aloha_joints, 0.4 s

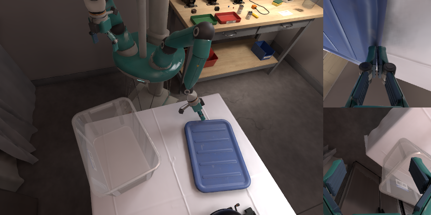R joints -44 39 46 -15 108 41, 436 39 429, 0 0 -100, 0 100 0, 96. L joints 43 26 129 -117 43 13, 306 562 39, 2 61 -80, -77 -49 -39, 1. Torso joints 502. Camera 932 544 934, -52 -22 -82, -46 89 6
[0.747, 0.448, 2.258, -2.035, 0.743, 0.232, 0.01, -0.765, 0.688, 0.798, -0.263, 1.892, 0.710, 1.00, 0.502]

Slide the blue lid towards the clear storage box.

[0.750, 0.458, 2.255, -2.045, 0.747, 0.242, 0.47, -0.765, 0.689, 0.796, -0.263, 1.893, 0.710, 1.00, 0.502]
